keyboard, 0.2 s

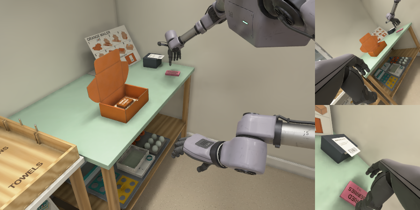R 94 593 1506, 0 100 0, 25 0 97, 77, tips 15 1 124, 25 93 126, 5 93 125, -15 93 122, -37 89 109. L 101 513 500, -22 94 26, 59 34 -73, 56, tips 15 -11 124, 24 -82 125, 5 -82 125, -14 -82 122, -35 -82 109. Base. Camera 1430, 0 53 84, 100 1 0

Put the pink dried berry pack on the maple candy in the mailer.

R> d3 f32 L> x1
